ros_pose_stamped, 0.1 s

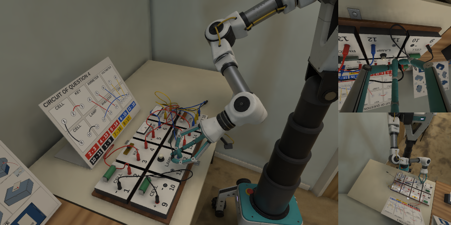R 493 200 114, 72 8 -68, 39 77 50, 16, tips 0 2 196, 18 9 199, 19 -10 178. Base. Camera 444 753 711, 9 -79 -60, -99 -12 0
pose: {position: {x: 0.4925, y: 0.2002, z: 0.1141}, orientation: {x: 0.292, y: 0.870, z: 0.167, w: 0.360}}
gripper: {position: 0.0161}
thumb: {thumb_x: 0.0000, thumb_y: 0.0023, thumb_z: 0.1965}
index: {index_x: 0.0181, index_y: 0.0086, index_z: 0.1989}
middle: {middle_x: 0.0186, middle_y: -0.0098, middle_z: 0.1784}
base: {forward: 0.0000, left: 0.0000, turn_left: 0.000}

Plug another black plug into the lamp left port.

pose: {position: {x: 0.4924, y: 0.2022, z: 0.0891}, orientation: {x: 0.290, y: 0.870, z: 0.171, w: 0.360}}
gripper: {position: 0.0011}
thumb: {thumb_x: 0.0000, thumb_y: 0.0059, thumb_z: 0.1941}
index: {index_x: 0.0013, index_y: 0.0023, index_z: 0.1928}
middle: {middle_x: 0.0177, middle_y: -0.0107, middle_z: 0.1783}
base: {forward: 0.0000, left: -0.0001, turn_left: 0.000}
